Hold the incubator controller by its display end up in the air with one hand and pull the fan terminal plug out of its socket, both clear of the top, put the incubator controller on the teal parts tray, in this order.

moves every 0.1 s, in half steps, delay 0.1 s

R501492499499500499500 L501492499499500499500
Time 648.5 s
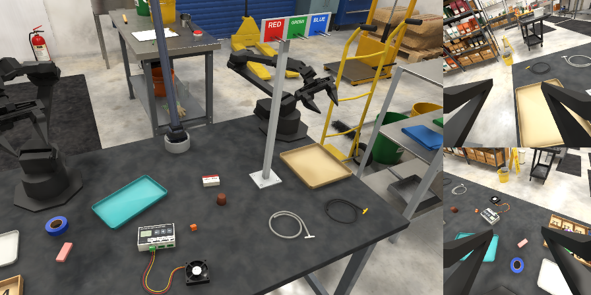C537 R390610395556565448437492423066 L598635480533547418406529479066

R511502497500498506500 L500492497500500500500
R528518493502492513500 L500494494503502500500
R556536487504484525500 L497496492507508501500
R581552480504476537500 L497496486516512501500
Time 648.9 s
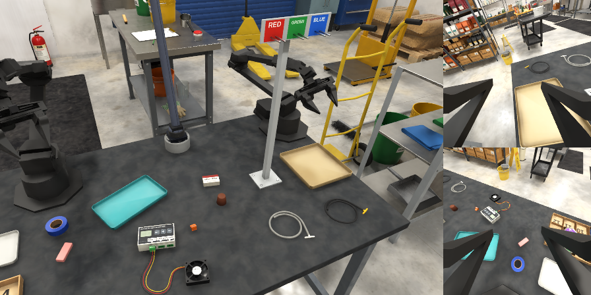C537 R393612395554568450438492422066 L597636480532549419406528480066

R598566477504472545500 L497500483526518505500
R604570477502466548500 L491502478533524509500
R607574477504464548500 L485508472544536511500
R608576475509464546500 L479512470554544512500
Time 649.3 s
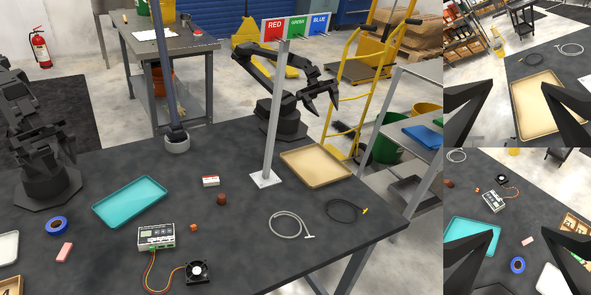C537 R407625392542583462454484413066 L596638478522562424404527495066

R610578474513464545500 L473518467561552514500
R608580475516462542500 L468522467564560513500
R605582478517460540500 L461526469563564512500
R605586478521460539500 L454526470560566509500
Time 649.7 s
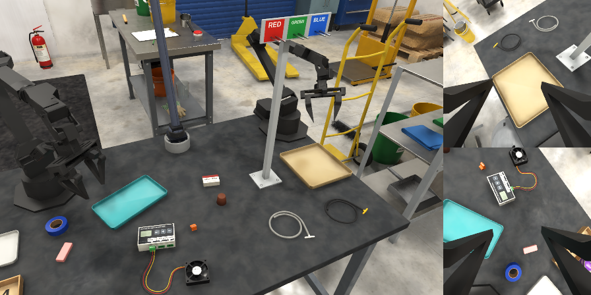C537 R424640388525594478478483404066 L591642474496585447406514530066

R600588481521460536500 L445524473553566505500
R593588483524462533500 L437522477544564500500
R579580486522468526500 L430518481531558496500
R565572489518476519500 L427512484521552492500
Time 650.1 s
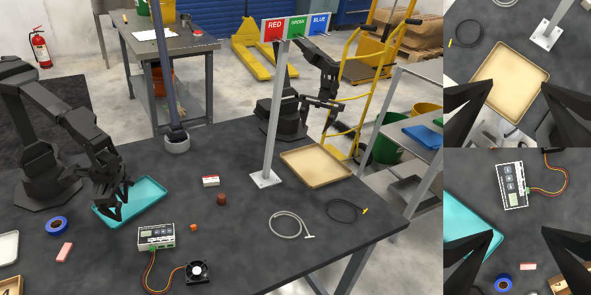C537 R438656385507600494503494400066 L582647471480596480423497563066

R549560491510486510500 L437506488512542493500
R537552493 L453502492505530494500
R527534495 L471498492501518496500
R520516497
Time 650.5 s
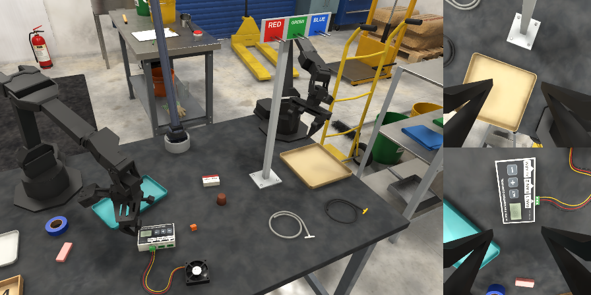C537 R444667384499600502511502401066 L572650470480598493439493579066

R514500497
hold
hold
R510498495
R513508495497498497500
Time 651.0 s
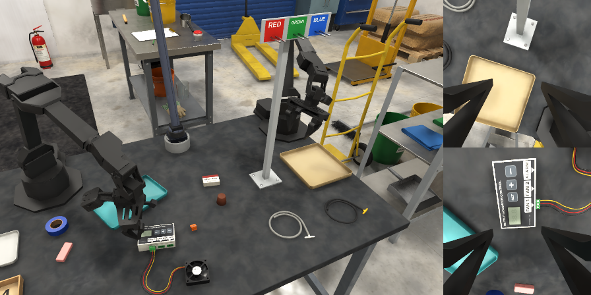C537 R445669384499600502511502401066 L571650471480598494441493580066

R511520494496498499500
R510530495
R507536496
R506540497
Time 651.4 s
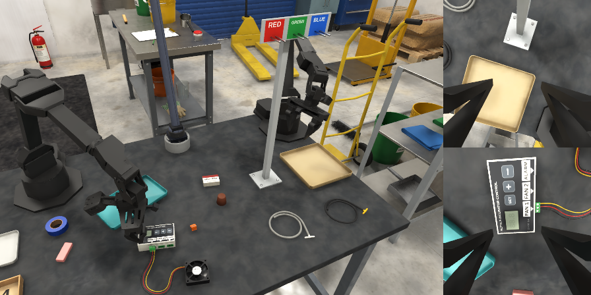C537 R447673383499600500512500401066 L571650471480598494441493580066

R504538498
R503534500
R503526500
hold
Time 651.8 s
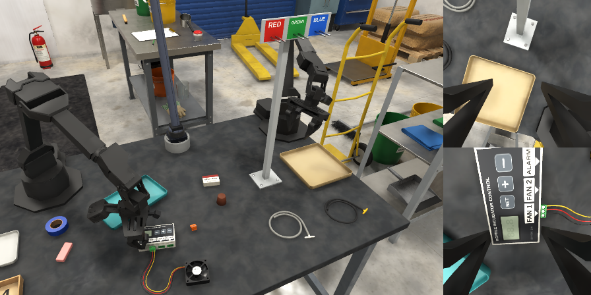C537 R447680383499600500512500401066 L571650471480598494441493580066

hold
R503498500499500499460
R503496500499500499460
R501496499499500499460
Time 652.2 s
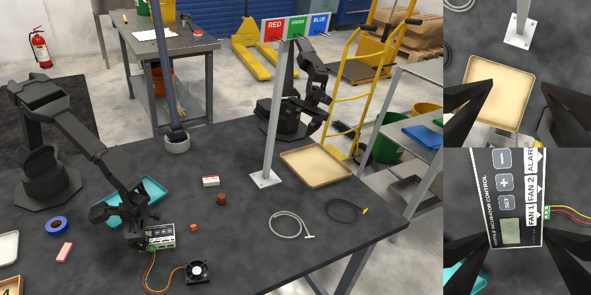C537 R447681383499600500512500401060 L571650471480598494441493580066

R501496499499500499490
R501496499499500499490
R501496499499500499490
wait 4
R504472498 L493488493490512493500
R508450497 L487484493481526488500
R515430495499492499500 L477480495473546483500
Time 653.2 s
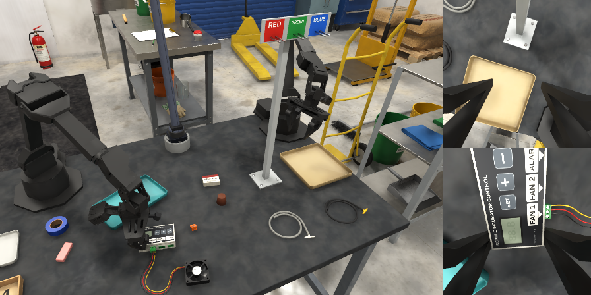C537 R447681383499600501512501401059 L571650470481598493443494582066

R528418491497484492500 L472478501468558478500
R534420488497468486500 L466478504465566476500
R532428489498454484500 L463478504462570473500
R532434489498442482500 L462478505462574473500
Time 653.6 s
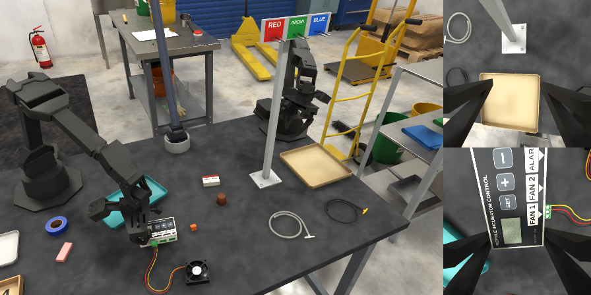C537 R448675383498600502524502403059 L567648471488598482472514595066

R532434486498432479500 L462478503464576471500
R535432483496428477500 L462478503465578470500
R536432482495424476500 L462480503465578470500
R539432482495424476500 L462480503467578471500
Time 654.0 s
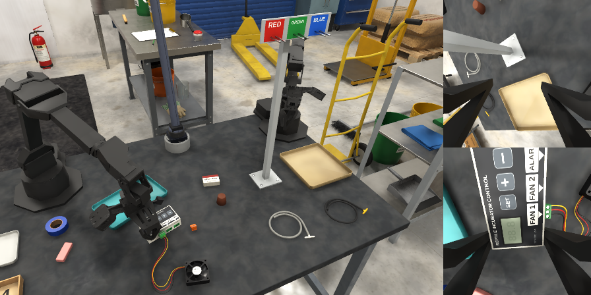C537 R452670382503600504560501420059 L560645472492594468518533593066

R540434483494424475500 L462480503468578470500
R540436483492424476500 L462480503469576468500
R540442483491424475500 L460482501469576468500
R542446484489424476500 L459482500471576467500
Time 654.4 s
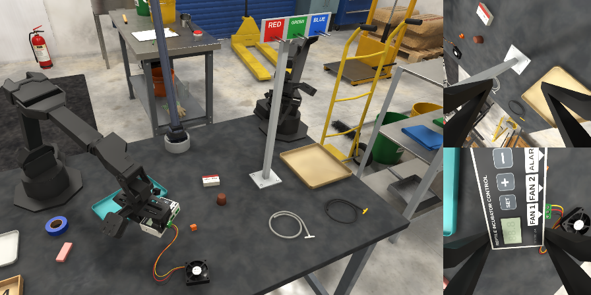C537 R457664380511599506589493455059 L554643472491590456560540569066

R542452484489424476500 L458480499469576466500
R542456484488424478500 L456480497471576464500
R543460486488424478500 L455480496471576464500
R542462484486426476500 L456482494470574461500
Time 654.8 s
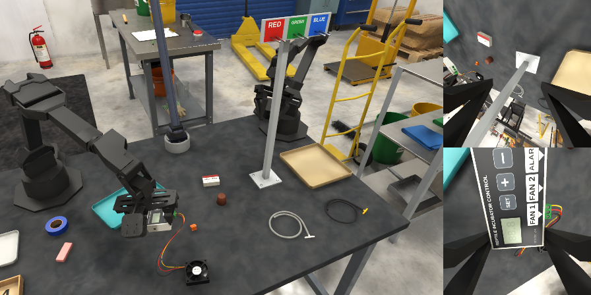C537 R462659378519598508598481500059 L548641473487584448590532530066

R543462486486426476500 L454484493470574461500
R542464484485426475500 L452486490470572459500
R543464483482426475500 L451488487472572457500
R543464483481426474500 L450488483473570456500
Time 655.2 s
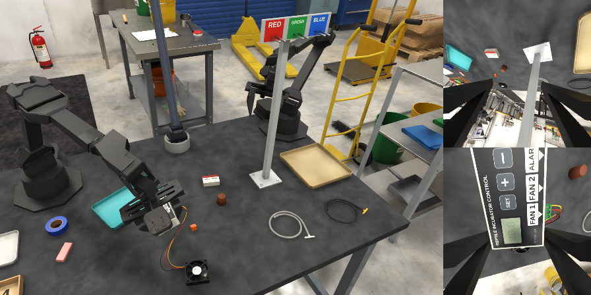C537 R468656377525596511586473544059 L540639472482579441598512486066

R543464483481428474500 L448486479473570453500
R539464485481434477500 L444480472470568453500
R536468485482442478500 L439478465470566453500
R531470488484452479500 L438478458472566451500
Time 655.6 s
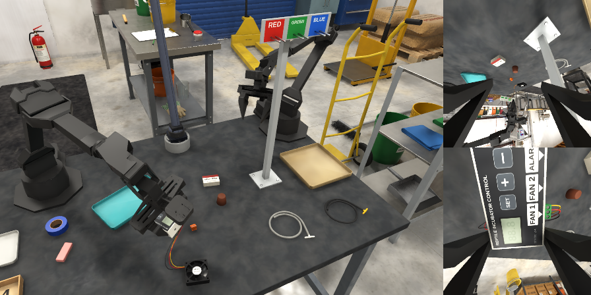C537 R474654375531594513556471577059 L533639470479576438584481449066

R527472489487462482500 L436480451470564450500
R520474491491476486500 L433482446471562449500
L430484440470562447500
L431486433471560446500
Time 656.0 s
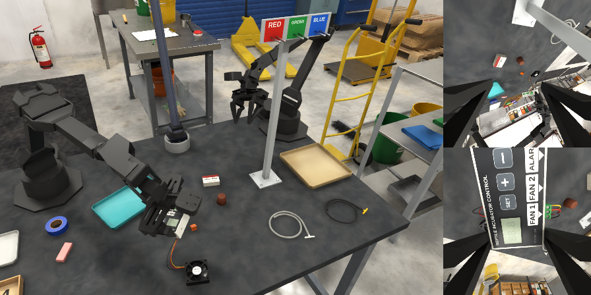C537 R477653374535593514536473589059 L524638463479573435551451429066

L432488426470560444500
L435490420470558444500
L438492414470556444500
L438494409470554444500
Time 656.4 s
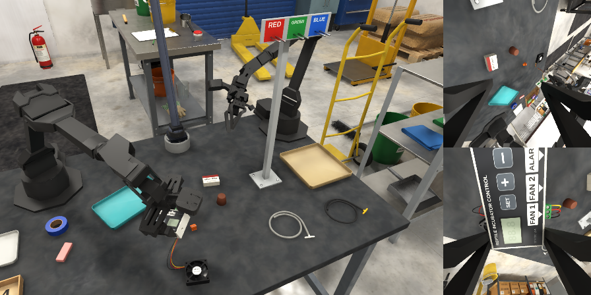C537 R477653374535593514536473589059 L514639453480570431505431428066

L437496406470554442500
L439496402470554442500
L440496400468552440464
L443496400468552440500
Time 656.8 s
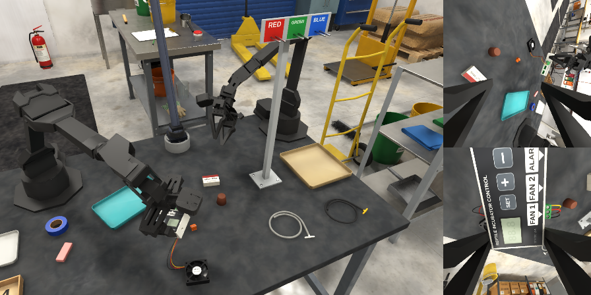C537 R477653374535593514536473589059 L504641439481566427458427445066

L446496403468552440500
L449496403468552440500
L449496403468550440500
L452496403465548440500
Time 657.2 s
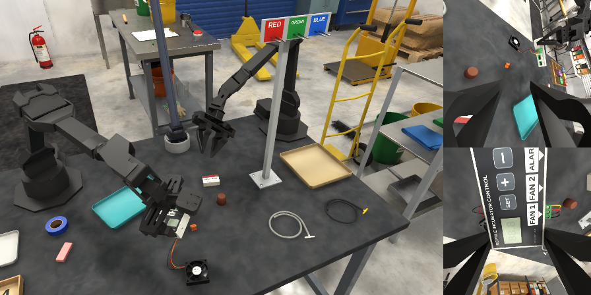C537 R477653374535593514536473589059 L496643424481561423422443475031

L452494403465548440500
L452492408465548437500
L453490412465548437500
L453488415464544439500
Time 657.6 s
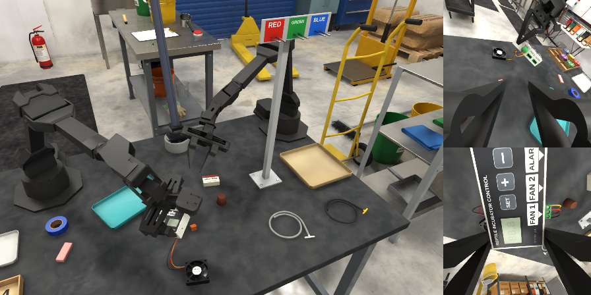C537 R477653374535593514536473589059 L488646410480554418404475507030

L454486421466542443500
L458484428467538447500
L463482438470534453500
L471482446475526463500
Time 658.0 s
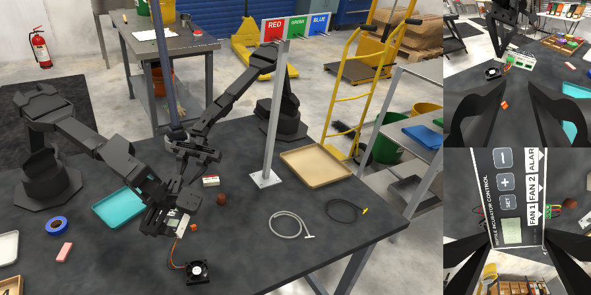C537 R477653374535593514536473589059 L481647399477547415406512532030

L474482454479520472500
L482480467
hold
L495476487493502502500
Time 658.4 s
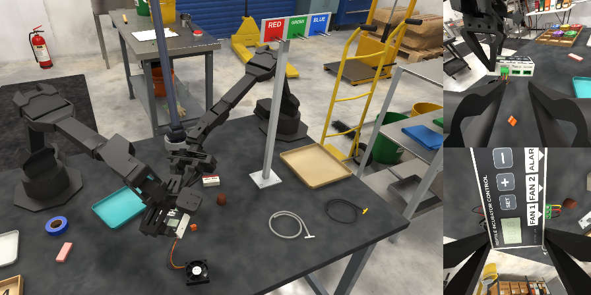C537 R477653374535593514536473589059 L478648393475544414413530540030

R507480496
hold
L500476492
L509476487496498502500
L518474478494494500500
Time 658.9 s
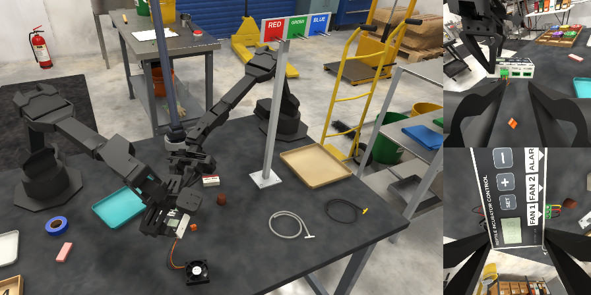C537 R477653374535593514536473589059 L477648393475543413414530540030

L522476471496492502500
L522478465494490503500
L516482463494490503500
L510486463494490503500
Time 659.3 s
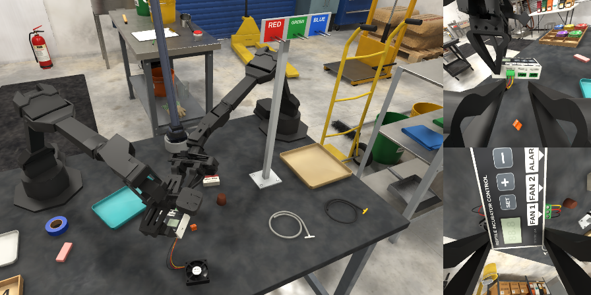C537 R477653374535593514536473589059 L480648390477543412413531538030

L503488465
L497488465496494502500
L493488463494496503500
L492488465494498503500
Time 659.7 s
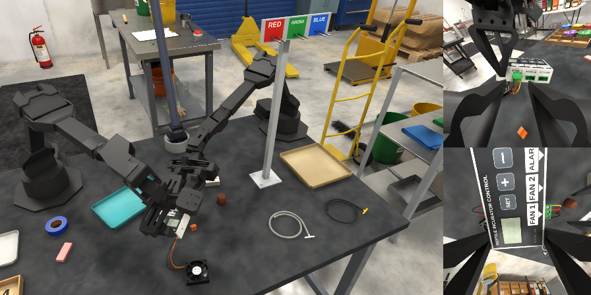C537 R477653374535593514536473589059 L481649385481542411411531534030

L492488465
L495486468
L496482475
hold
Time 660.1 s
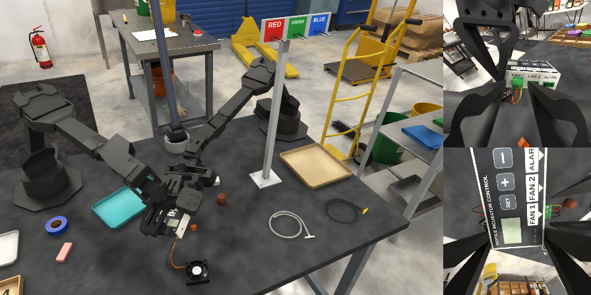C537 R477653374535593514536473589059 L479652380482542411411532533030

hold
L498474493496500504495
hold
hold
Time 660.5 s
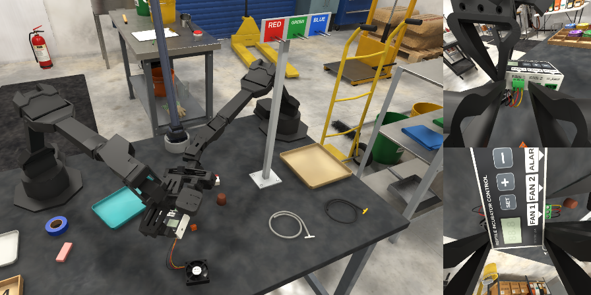C537 R477653373535593514536473589059 L479652379482542411411531533030

hold
L498474493494500503475
hold
hold
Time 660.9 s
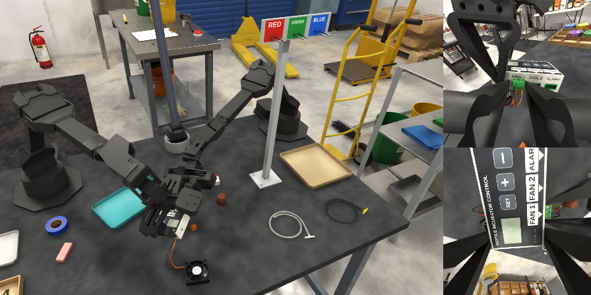C537 R477653373535593514536473589059 L479652379482542411411531533016

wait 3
R500484486496502496500 L496468496
R493488472496504496500 L492462500494502503500
R486492459494506497500 L486456503
R478498447496508499500 L482450508493504504500
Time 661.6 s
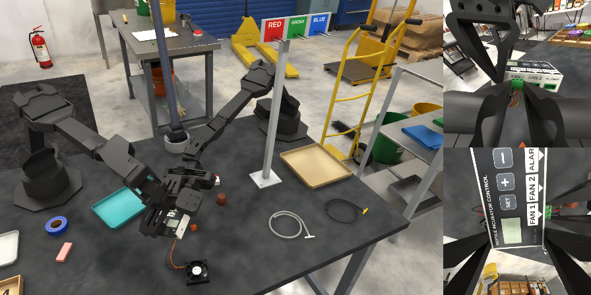C537 R477653373535593514536473589059 L479652379482542411411531533014

R472500436494510500500 L478446512
R466504425493512502500 L472440515492506506500
R460506416492512500500 L468436519490506507500
R456508409490512502500 L464432521
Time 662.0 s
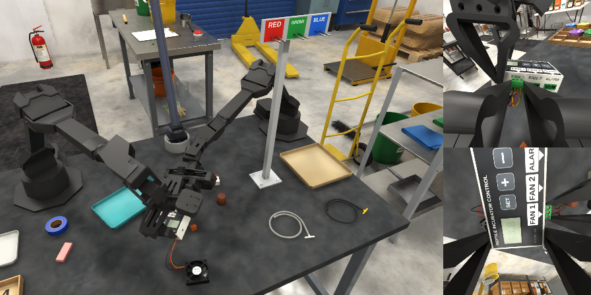C537 R477653373535592514537472588059 L479653379482542411411531533014

R452508403490512502500 L461426524
R449508397489514503500 L458422527489508506500
R444508390 L456418530
R441508387489516503500 L452414534488510507500
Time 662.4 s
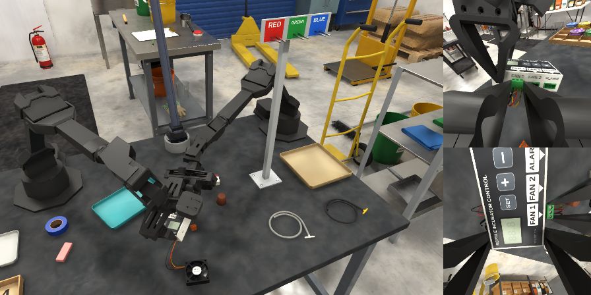C537 R477654371535593514538472588059 L480653379482543411411531533014

R456498412492514500500 L457414531
R490486466494506497500 L481424518490504507500
R510482495
R513480498 L504436501
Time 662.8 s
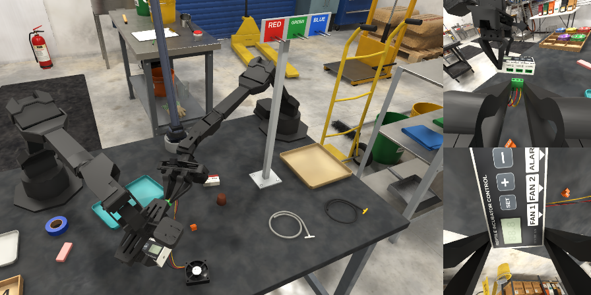C537 R468658358532594509546477586059 L473649384478541411412531536014

hold
hold
R499482504499512499500 L502448504497500509500
R488482519503526503500 L499458507503500511500
R473484538507542507500 L498468511509498514500
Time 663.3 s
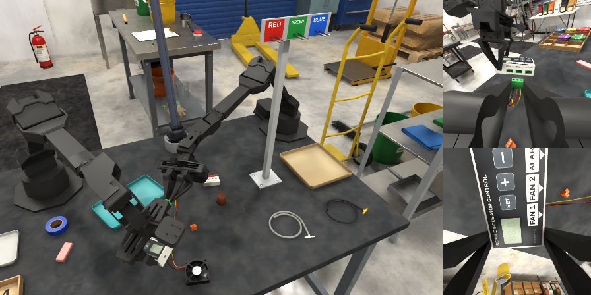C537 R468658358532594508546477585059 L473649384478541412412530536014

R462472555509552508500 L498474514515498516500
R454466567507564510500 L496482516520496519500
R449472575509572514500 L495490517525494520500
R443476578509578514500 L496494516526492522500
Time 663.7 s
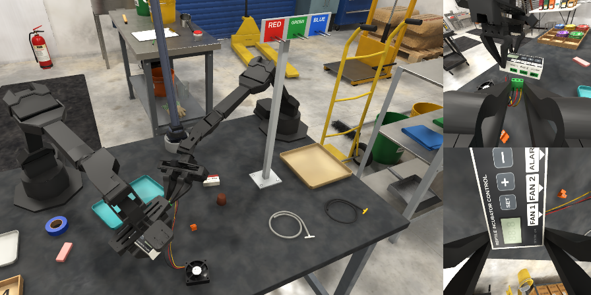C537 R462661365526596508571475566059 L472654387477549416411523538014

R440480581508578515500 L496500516530490523500
R438484581506580514500 L495510514532490522500
R438488581505580515500 L493520516535488522500
R438492581503582514500 L493532516536488520500
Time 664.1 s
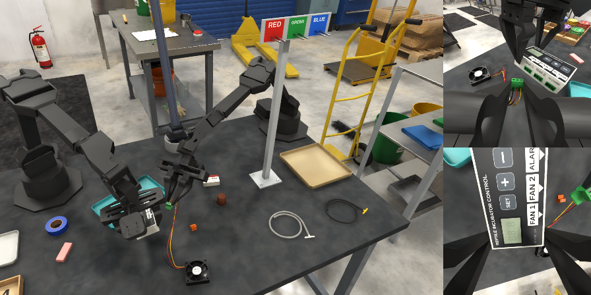C537 R452662378517598505595482524059 L472659391476562425408508537014

R439496580502582513500 L492536517536488517500
R439502580499582513500 L491532516534488516500
R440506578498580511500 L489530515533488514500
R443510573496574510500 L492524512530488512500
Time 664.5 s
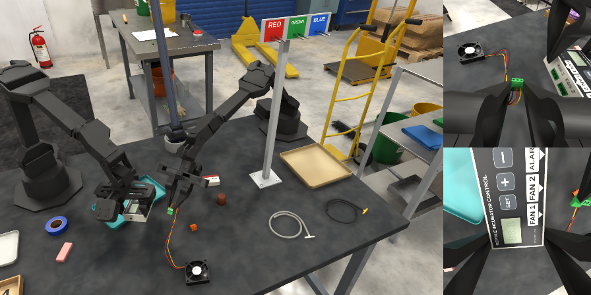C537 R442664392508600503596493475059 L472668394475575439405494531014

R450512565495566509500 L493520507526490510500
R458510554495554506500 L496514504522490509500
R463510545495542506500 L496510502517492508500
R465518546496528502500 L496510499512494508500
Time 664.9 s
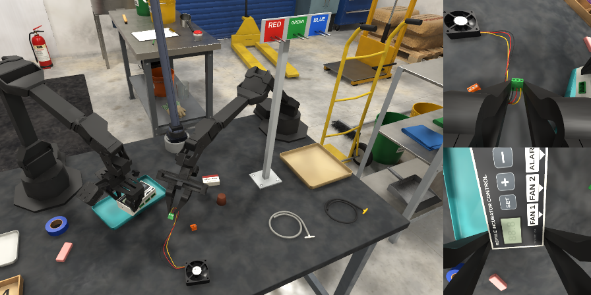C537 R433669403499600500578501438059 L471675397476584451404486523014

R463530551 L493510499506496505500
R466540551 L494508497
R474544542497500494500 L493506496
R484538526 L491502495
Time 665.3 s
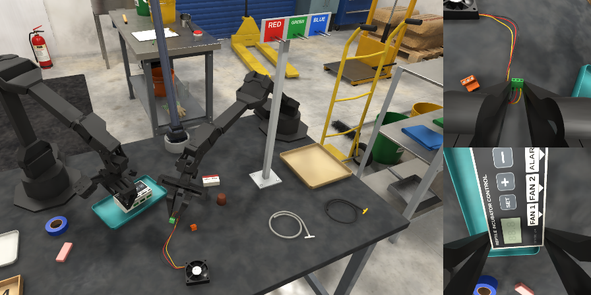C537 R427675411496600500569502428059 L471680398476587456403483520014

R493528513 L493502496
R499516504
hold
hold
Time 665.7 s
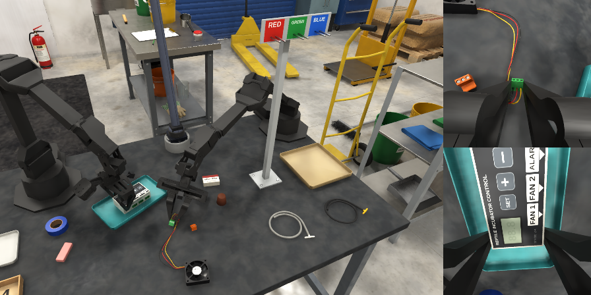C537 R425680415498600499570500428059 L471682398475586456403482519014

hold
R501502501499500499510 L494488497497500503518
hold
hold
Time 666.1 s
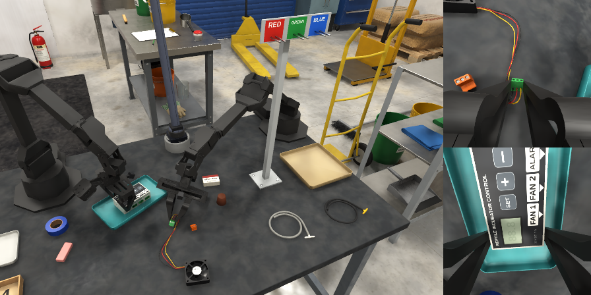C537 R425681415499600498569500428066 L471683398475586456404482519019

hold
hold
hold
R504488498 L496468499497500503500
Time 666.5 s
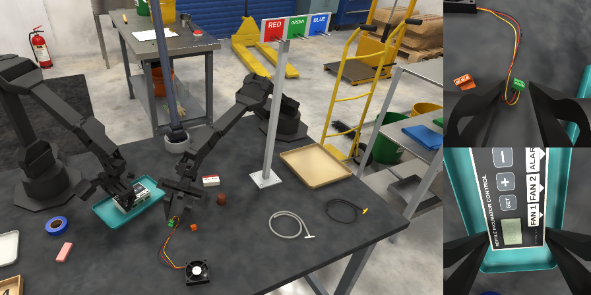C537 R425681415499600498569500428066 L471683398475586456404482519032

R510470498498500496500 L499434501493500504500
R514446497 L500402506
R518422495 L502374507
R515404495 L500348506
